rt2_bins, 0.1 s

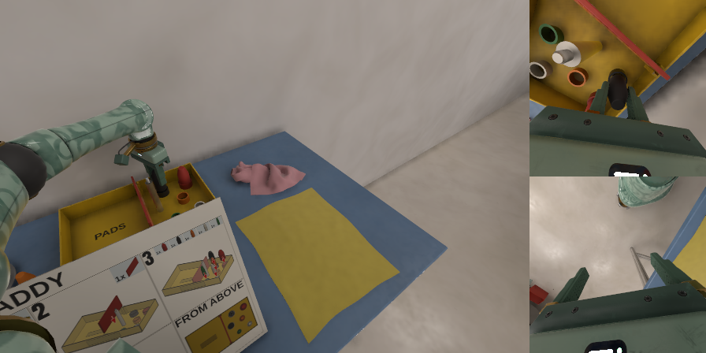R 306 -300 231, 0 0 -100, 0 100 0, 110. L 486 573 68, -1 1 -100, 11 99 1, 31. Base. Head 26 41. Camera 132 37 561, 68 33 -66, 43 -90 0

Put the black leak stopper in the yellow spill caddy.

0 128 128 128 128 128 128 0 127 128 126 128 128 128 200 128 128 128 128 128
